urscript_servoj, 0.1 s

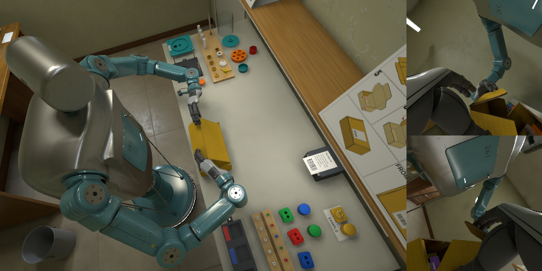R joints 37 33 -37 83 122 -87 -110, 389 -95 141, -5 71 -70, -58 55 60, 83, tips 15 -2 124, 21 96 126, 4 97 125. L joints 32 45 -44 96 140 -59 -103, 397 90 169, 7 -78 -62, 17 62 -77, 85, tips 15 4 125, 21 -97 126, 4 -97 126. Torso joints 341. Base. Camera 419 -429 993, -2 47 -88, 97 -20 -13
servoj([0.6471, 0.5759, -0.6511, 1.4526, 2.1273, -1.5260, -1.9195]) # right
rq_move(34) # right
set_thumb([0.015, -0.002, 0.124]) # right
set_index([0.021, 0.096, 0.126]) # right
set_middle([0.004, 0.097, 0.125]) # right
servoj([0.5544, 0.7914, -0.7615, 1.6710, 2.4451, -1.0261, -1.7973]) # left
rq_move(28) # left
set_thumb([0.015, 0.004, 0.125]) # left
set_index([0.021, -0.097, 0.126]) # left
set_middle([0.004, -0.097, 0.126]) # left
set_torso([0.341])
set_base([0.000, 0.000, 0.0000])

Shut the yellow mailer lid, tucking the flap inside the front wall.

servoj([0.6480, 0.5775, -0.6529, 1.4580, 2.1208, -1.5209, -1.9132]) # right
rq_move(38) # right
set_middle([0.004, 0.094, 0.125]) # right
servoj([0.4579, 0.8837, -0.7613, 1.8498, 2.4112, -0.6562, -1.5827]) # left
rq_move(29) # left
set_middle([0.005, -0.097, 0.126]) # left
set_base([0.000, 0.000, -0.0001])
